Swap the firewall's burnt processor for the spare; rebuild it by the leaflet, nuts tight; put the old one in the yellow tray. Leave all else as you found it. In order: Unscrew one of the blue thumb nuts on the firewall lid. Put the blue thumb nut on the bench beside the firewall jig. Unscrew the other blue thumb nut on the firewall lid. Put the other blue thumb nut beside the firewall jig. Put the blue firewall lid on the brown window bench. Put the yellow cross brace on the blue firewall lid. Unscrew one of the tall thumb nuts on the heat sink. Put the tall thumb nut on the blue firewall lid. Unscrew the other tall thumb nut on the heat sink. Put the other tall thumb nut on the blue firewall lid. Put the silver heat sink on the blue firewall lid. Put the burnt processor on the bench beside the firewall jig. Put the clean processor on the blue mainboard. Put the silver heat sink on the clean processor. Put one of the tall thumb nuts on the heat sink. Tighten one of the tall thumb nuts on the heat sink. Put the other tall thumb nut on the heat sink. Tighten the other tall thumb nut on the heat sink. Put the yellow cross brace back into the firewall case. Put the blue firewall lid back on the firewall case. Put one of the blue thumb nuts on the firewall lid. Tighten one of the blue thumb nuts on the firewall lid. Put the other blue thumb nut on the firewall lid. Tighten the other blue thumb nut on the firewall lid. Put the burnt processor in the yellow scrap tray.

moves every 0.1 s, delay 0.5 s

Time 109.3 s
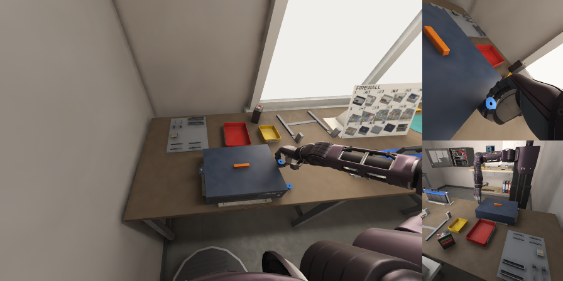C548 R579637338500600500474500597020t513523604i520555605m504555606r492535547l482535543e612557267 E488548

R498499501500557499500r500500501l500499503
R498500500499553499500i500501500r500499505
R498501499499547500500m501500500r500499504l501498503e473494537
R499500498499546500500l501499504
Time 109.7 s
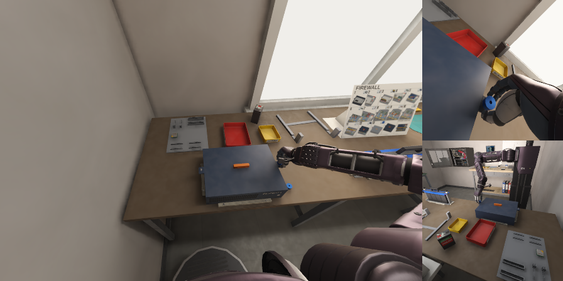C548 R579637338500600500529500596027t513519604i520559605m504559606r492535547l482535543e609556275 E488548

R500498499500551499500r500500502
R499498500500555499500e460482535
R499498501500557500500r500500502l500500501e462486529
R498498500500551500500r500500502l500500501e471494520
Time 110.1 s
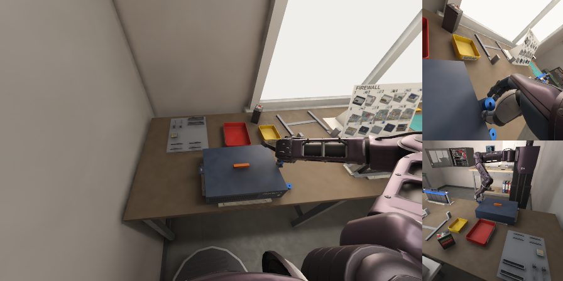C548 R579637338500600500587501549027t513519604i520559605m504560606r492534550l482534546e599556290 E488548

R498498500500531500500
hold
Rr500500501
hold
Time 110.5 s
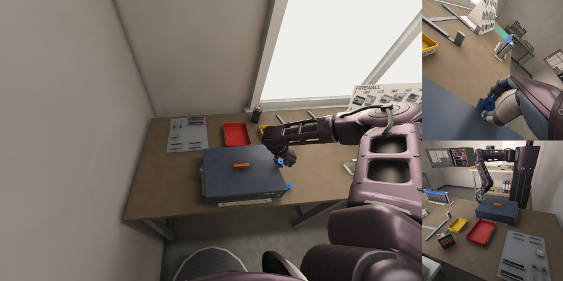C548 R579637338500600500597500477028t513519604i520559605m505560606r492534553l482533549e584549304 E488548

Rt500505500i500495500m500494500
hold
Ri500495500m500494499
Rt500499500i500495500m500499499
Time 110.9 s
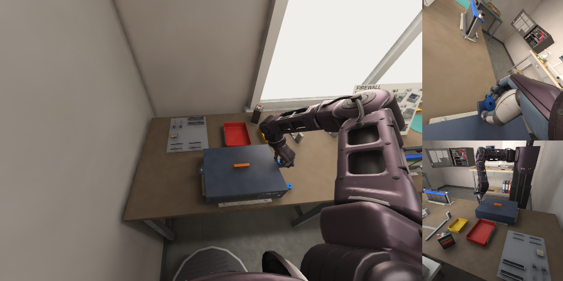C548 R579637338500600500582500443028t513519604i520559605m505560606r492534555l482533550e580549307 E488548

R500499499500499500500t500504499i499498500m500497499
Rt501511497i499497499m500495498r500500498l500500498
R499499499500493500500t501514496i499496498m500494498
R499499499500473500500t501511497r500500498l501500498
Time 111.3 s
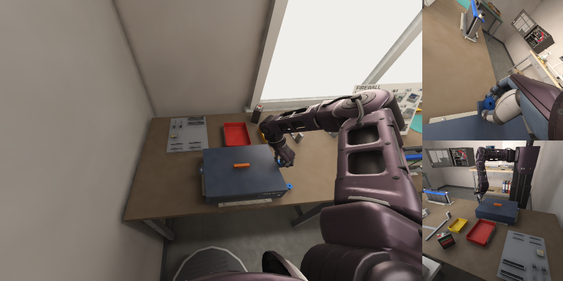C548 R579637338500600500582500443021t513521605i520555605m506555606r492534555l482533550e580549307 E488548

R500499499500453500500t500511497m499494498r500500498l501501498
R500499499500445500500i499495499r500500498
R499499499500444501500t500513497i499495499m500493498r500500498l500500498
R499499499500444501500t500515496i499494498r500500498l500500498e540510465
R499500498501443501500r500500498e546518454
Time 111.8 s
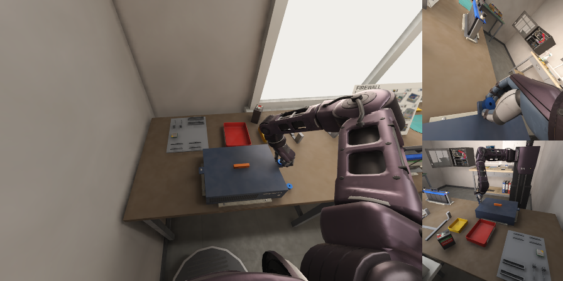C548 R579637338500600499587500451019t513523604i520554605m506554605r492534554l482533548e582547306 E488548

R498500498501443501500i499493498m499492497r500500498l500500498e545524447
R499500499501443500500t499514496r500500498
R499500499501444500500l500501499
R499499499500446500500
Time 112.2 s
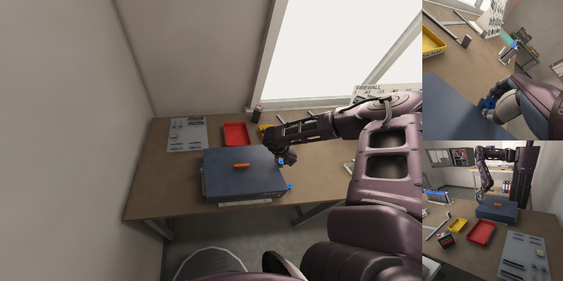C548 R579637338500600499596501527018t514523604i519554605m505554606r492534551l482533546e594548296 E488548

R500499499500454500500r499501499l500501499
R500500498500462501500e507506480
R500500499500467501500
R500499499501479501500
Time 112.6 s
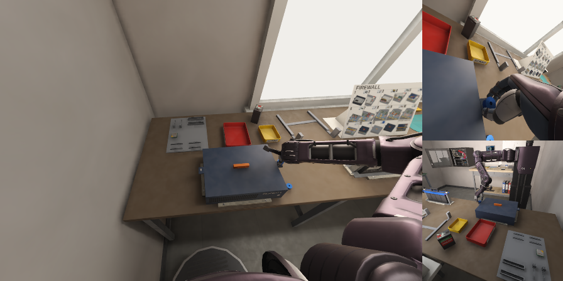C548 R578637338500600499545500589018t514524604i519555605m504554606r492534549l482533544e608555276 E488548

Rt499513496r500501499
R499499500500498500500
hold
hold
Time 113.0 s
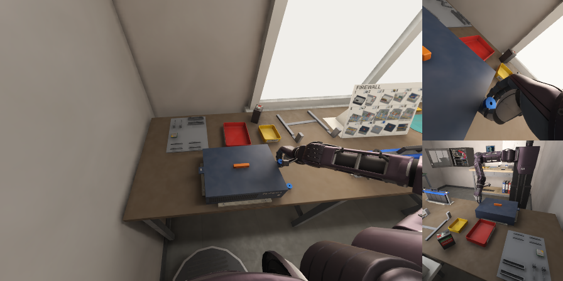C548 R578637338500600499483501599018t513524604i519555605m504555606r491535548l482535543e612557266 E488548

R500500499500501500500t499511497i500494498m500493497
R499500499499503500500t499504499i500498499m500497499
R499500499499515500500t500499500i500501500m500501500
R499500499499527500500t500497500i499503500m500503500
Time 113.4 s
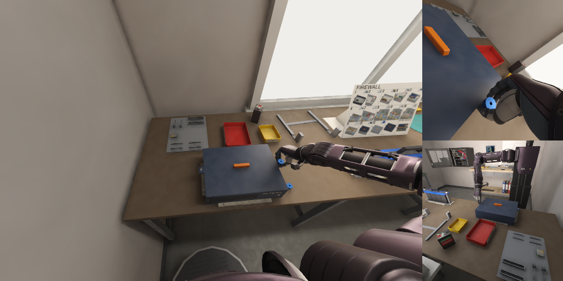C548 R579636338500600500470500595018t513524604i519554605m504554606r491536547l482535543e613557266 E488548

R500500499500535500500t500496500i499504500m500503500
R500500500501542499500t500497500
R499499500501551500500i500501500m500501500
R498499501501556500500m500502500r500499501l500500501
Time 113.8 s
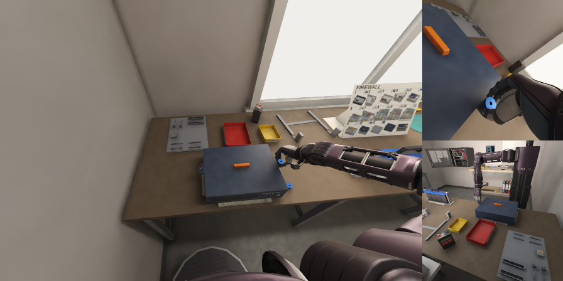C548 R579637338500600499474501596019t513523604i520555605m504555606r491536547l482535543e612557267 E488548

R498499500500556500500r500498503l501498502
R497500500499552500500m501501499r500499505l500498504e477507535
R497501499499546500500l500499503e474494537
R499501499499544500500r500500502
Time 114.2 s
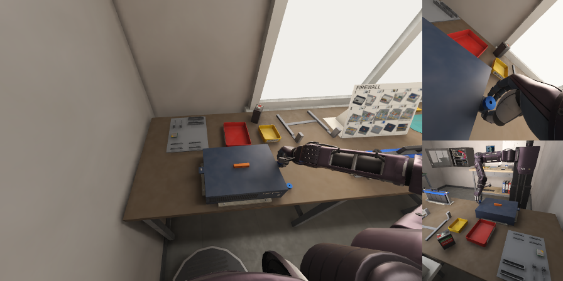C548 R579637338500600500528500596026t513520604i519559605m504559606r491536547l482535543e609556274 E488548

R501497500500549499500r500500502l501500501
R499498499499549499500l501500501e462479534
R498497500500531499500r500500502l500500501
R499498500500511500500r500500502l500500501
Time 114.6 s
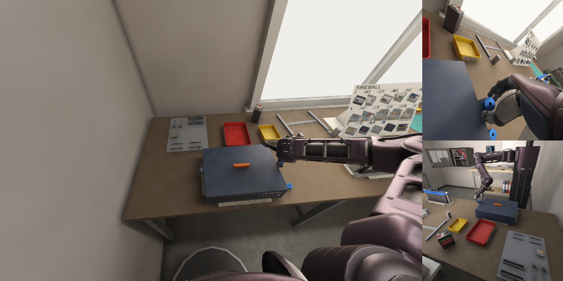C548 R579636338499600500587501549027t513519604i519559605m505560605r492534551l482533546e600556290 E488548

Rl500500501
R500500499l500500501
R498500500500500500500t500504500i500496500m500496500r500500501l500500502
R498500500
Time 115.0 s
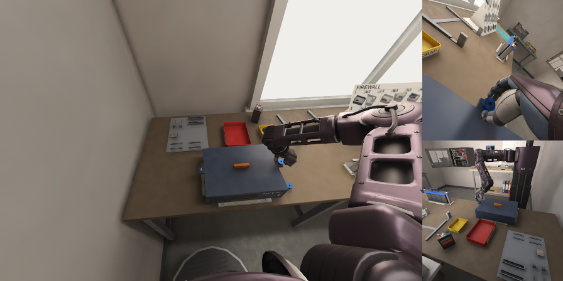C548 R579636338500600500599500486028t513519604i519559605m505560605r492534553l482533547e587549302 E488548

Rt500504500i500495500m500496500
Rt500499500i500495500m500496500
R500499499500499500500i500501500m500496500
Ri500501500m500495500
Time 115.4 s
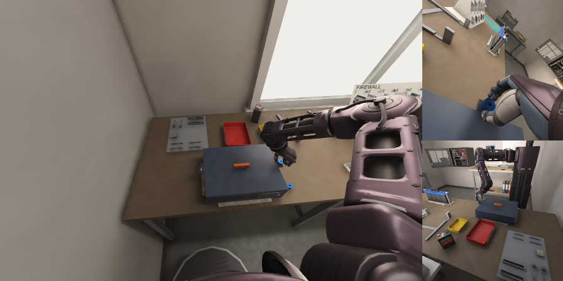C548 R579636338500600500598500482027t513519604i519559605m505560605r492534555l482533549e586549303 E488548

R499500499500495500500t500505499i500497499m500500499
R499500499500476500500t501510498i500493498m500497498r500500498l501500498e508494493
R499499499500457500500
R499499499500447500500t501509498m500496499r500500497e532502471
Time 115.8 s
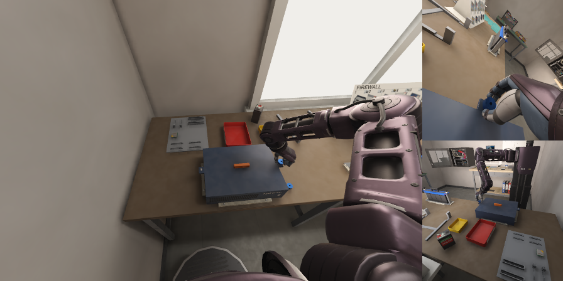C548 R579636338500600500598500482021t512521604i520555606m505555605r492534556l482533550e587549302 E488548

R499500499500446501500t501510498i499494499m500495499l501500498e541515459
R498500499500446501500t501511497i499492498m500495498r500500498e542522451
R498500499501446500500t500513497i498492498m500494498r500500498l500500498
R498500499501446500500t500513496i498491497r500500498l500500498
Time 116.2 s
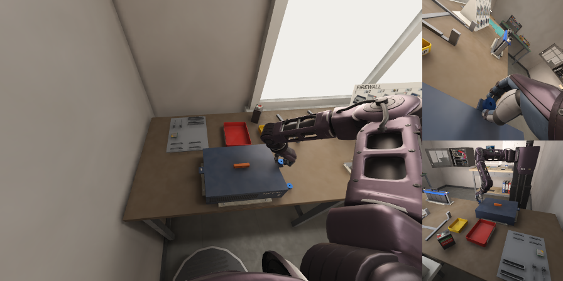C548 R579637338500600500600500506019t513522604i520554605m505554605r492534555l482533549e590547299 E488548

R499500499500447500500r500500498
R499500498500451500500r500500498l500500498
R500500498500457501500r500500498e509507475
R500499499500467501500
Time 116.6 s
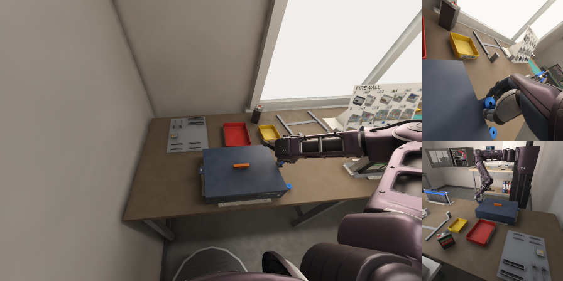C548 R579637338500600499567501574018t513523604i521555605m505554605r492534552l483533547e605554281 E488548

R500498499501483501500
R499497499
R499497499t503512497m499493497r500501499l500501499
hold
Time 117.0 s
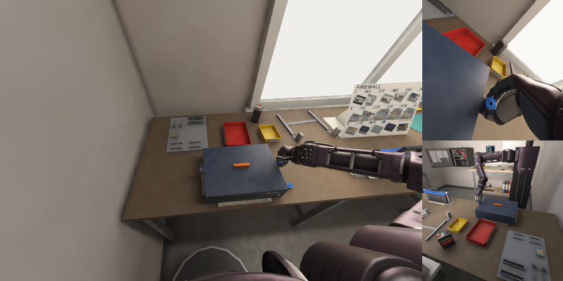C548 R579636338501600499500501600018t512524604i520555605m505554605r492534549l482533545e612557267 E488548

hold
hold
R500488499r499501499l500501500e501493498
R504478499500502500500
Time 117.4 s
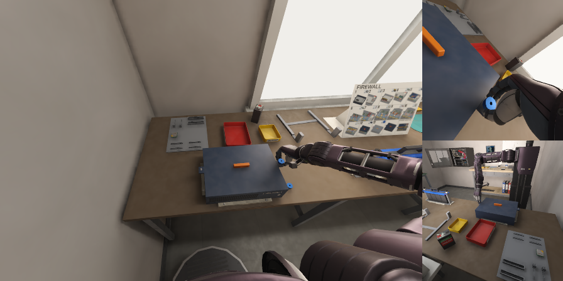C548 R579635338500600500477500597018t511524604i520554605m505554605r492534549l482533544e613557265 E488548

R518482496500507500500
R530497494500511500500e506505482
R526521496500510500500
R513542499500506499500
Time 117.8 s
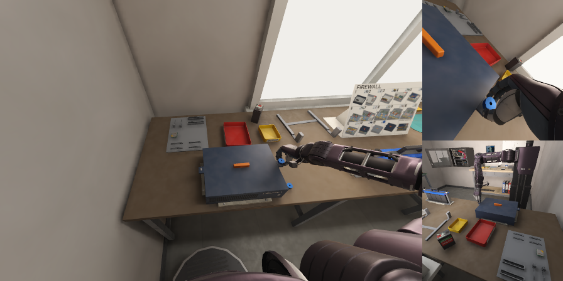C548 R579635338500600500478500597018t513523604i520555605m505554605r492534548l482534543e613556265 E488548

R502551501
R498550500t501513496m501495498r500501500
R498541499
R498531499e493522509
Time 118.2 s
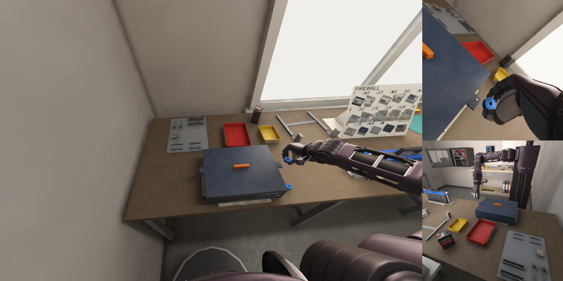C548 R588633337499600500488500599018t513523604i520554605m504553604r491535547l482535543e614559260 E488548

R499520499500500500500e497519501
R500512497
R499504499
hold
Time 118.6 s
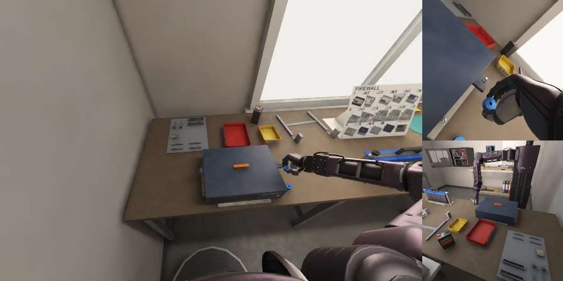C548 R589653337500600500491500600018t513523604i520554605m505553604r491536547l482535543e609561273 E488548

hold
Rt501507498i499496499m500498499
Rt501500500i500499500m500499500
R499500500500499500500t500498500i500502500m500502500
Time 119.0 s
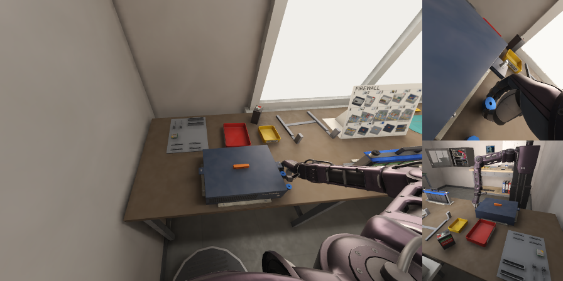C548 R589661337500600500491500600018t513523604i520554605m506553604r491536547l482535543e608566274 E488548

Rt500496500i500504500m500504500
Rt500490500i500511500m500512500r500500501l500500501
Ri500511500m500511500r500499504l500499503
Rt500494500i500507500r500499503l500499502
R500498500500499500500r500499505l501499504
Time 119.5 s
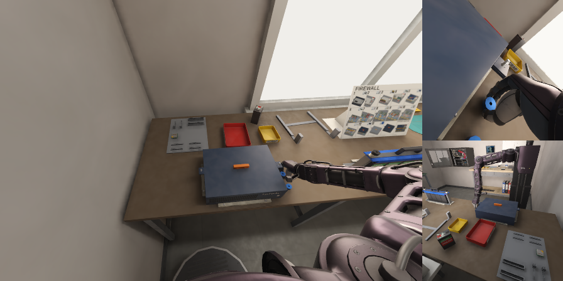C548 R589661337500600500491500600021t513521604i520555605m506554605r491536547l482535543e608566274 E488548

R500490500r500499504
R500481500r500499504l500500502
R499471499r500500502l500500501
R499466499r500500501l500500501
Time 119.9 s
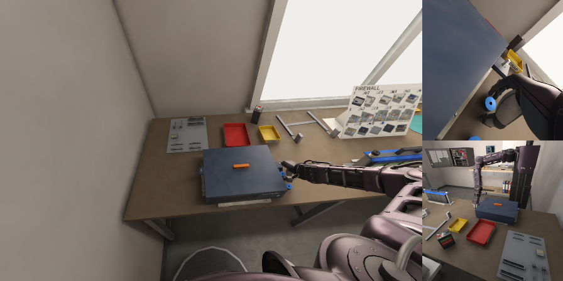C548 R589661337500600500490500600041t512512604i520566605m506566605r491535550l481534545e608566274 E488548

R498469499
R498476499500500500500
R499486500l500500501
hold
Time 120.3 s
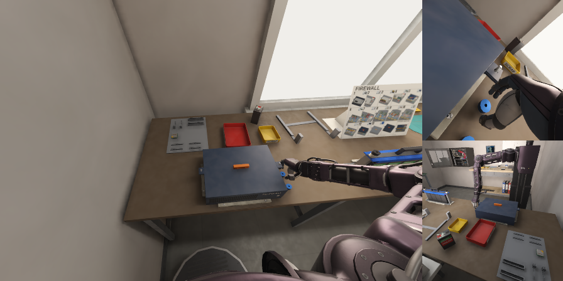C548 R589654337500600500489500599042t512511604i520566605m506566605r491534555l482534548e610562271 E488548

hold
Rl501499500
hold
hold
